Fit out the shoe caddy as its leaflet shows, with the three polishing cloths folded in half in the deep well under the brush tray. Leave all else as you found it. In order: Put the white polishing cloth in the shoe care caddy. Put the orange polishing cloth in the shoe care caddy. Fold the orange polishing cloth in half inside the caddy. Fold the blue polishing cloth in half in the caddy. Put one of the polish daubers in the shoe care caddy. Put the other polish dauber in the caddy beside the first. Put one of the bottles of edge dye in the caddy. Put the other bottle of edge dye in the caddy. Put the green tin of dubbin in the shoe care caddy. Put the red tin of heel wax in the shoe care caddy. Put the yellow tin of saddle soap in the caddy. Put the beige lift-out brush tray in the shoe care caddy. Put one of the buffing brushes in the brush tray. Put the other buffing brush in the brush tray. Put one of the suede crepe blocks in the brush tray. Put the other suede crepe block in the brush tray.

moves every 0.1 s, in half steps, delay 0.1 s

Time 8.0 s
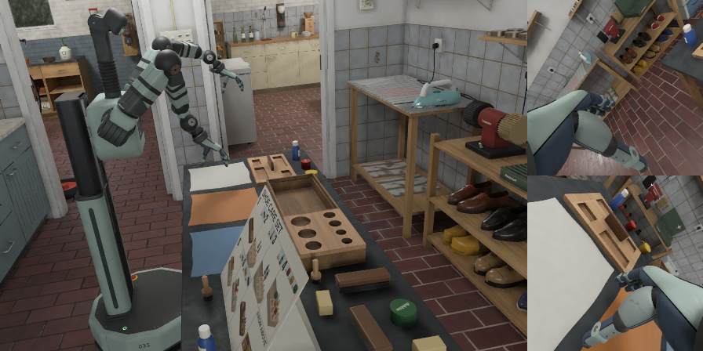C523 R434655662490599495598511516081t513490603i518589604m503590605r489590602e411546625 L447608798500600500402500480081t513510603i518411604m503411605r489410602e379543746

R492476524506496489500e506506500
R494478520504496490500e506506500
R495484513504498493500e504504499
R496490507e504504499
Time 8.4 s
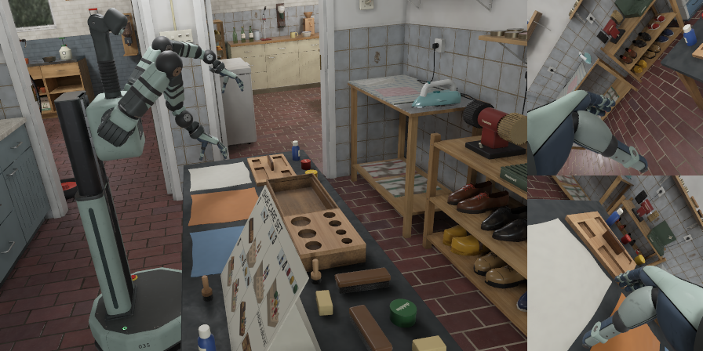C523 R432649669499600499598501519081t513490603i518589604m503590605r489590602e411547625 L447608798500600500402500480081t513510603i518411604m503411605r489410602e379543746

hold
R499498499
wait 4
R497498497
R496498496
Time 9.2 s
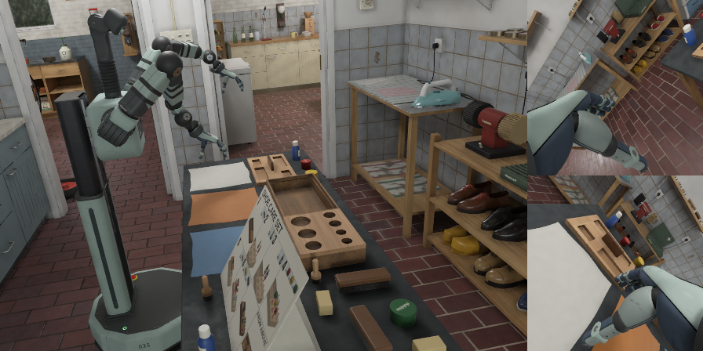C523 R432649669500600500598501519081t513490603i518589604m503590605r489590602e412547625 L447608798500600500402500480081t513510603i518411604m503411605r489410602e379543746

hold
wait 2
L499500496
L503508492497498500500
L509520483493494498500
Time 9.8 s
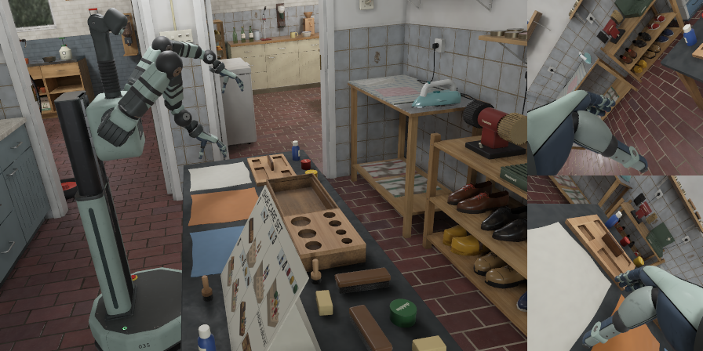C523 R432648669500600500598501519081t513490603i518589604m503590605r489590602e411547625 L447608798500600500402500480081t513510603i518411604m503411605r489410602e379543745

L515534475490490496500e504506504
L521546464486486494500e503504506
L521558452483482497500e506506506
L519570438482480498500e508508503
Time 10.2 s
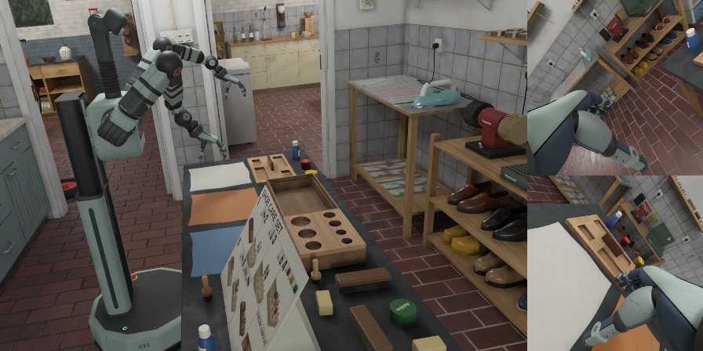C523 R432648669499600500598501519081t513490603i518589604m503590605r489590602e411547625 L450614794502600494403501474081t513510603i518411604m503411605r489410602e379544746

L516580424482480501500e508510503
L507584411483480505500e510510504
L497584398486482508500e510510502
L483584384490486510500e510510502
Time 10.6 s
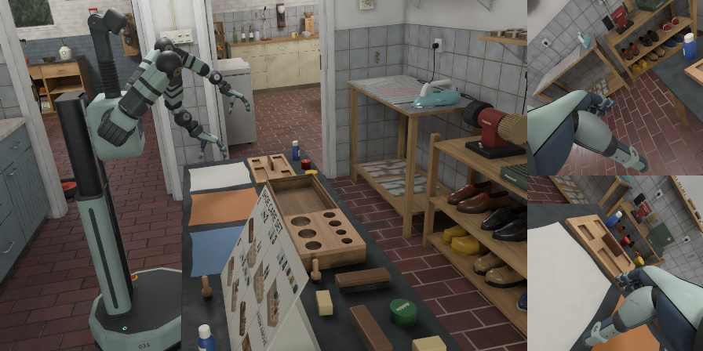C523 R432648669499600500598501519081t513490603i518589604m503590605r489590602e411547625 L455631780505598480408496460081t513510603i518411604m503411605r489410602e381545747

L469576378494490511500e510510502
L457564376498494513500e508508500
L445550378503500511500e508508500
L438534385507506510500e508506500
